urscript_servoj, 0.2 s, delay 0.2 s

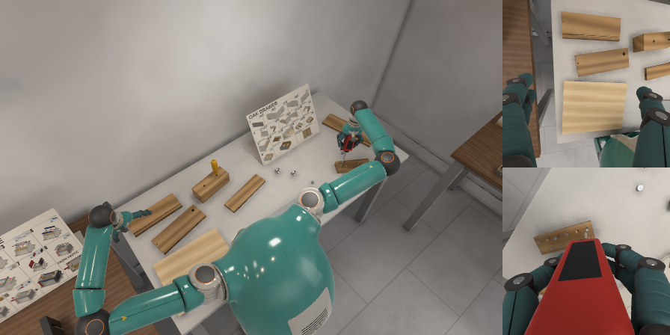R joints 111 132 -99 86 104 -90 -69, 248 -684 208, -2 0 -100, 70 71 -2, 35, tips 0 -27 145, 12 24 146, -12 26 146. L joints 103 109 -55 116 -62 85 -52, 421 330 332, 27 -22 -94, -3 -97 22, 126, tips 0 75 145, 12 -74 147, -12 -74 147. Torso joints 430. Base. Camera -286 298 1403, 48 -36 -80, -61 -79 -2
servoj([1.9364, 2.3030, -1.7222, 1.5079, 1.8167, -1.5773, -1.2041]) # right
rq_move(184) # right
set_thumb([0.000, -0.027, 0.145]) # right
set_index([0.012, 0.024, 0.146]) # right
set_middle([-0.012, 0.026, 0.146]) # right
servoj([1.7898, 1.8981, -0.9646, 2.0301, -1.0861, 1.4768, -0.9011]) # left
rq_move(0) # left
set_thumb([0.000, 0.075, 0.145]) # left
set_index([0.012, -0.074, 0.147]) # left
set_middle([-0.012, -0.074, 0.147]) # left
set_torso([0.430])
set_base([0.000, 0.000, 0.0000])

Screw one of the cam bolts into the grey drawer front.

servoj([1.9593, 2.3133, -1.7630, 1.5391, 1.8075, -1.5473, -1.1869]) # right
rq_move(214) # right
set_thumb([0.000, 0.016, 0.120]) # right
set_index([0.012, -0.009, 0.131]) # right
set_middle([-0.012, -0.009, 0.131]) # right
servoj([1.7930, 1.8999, -0.9616, 2.0292, -1.0840, 1.4801, -0.9013]) # left
set_torso([0.429])
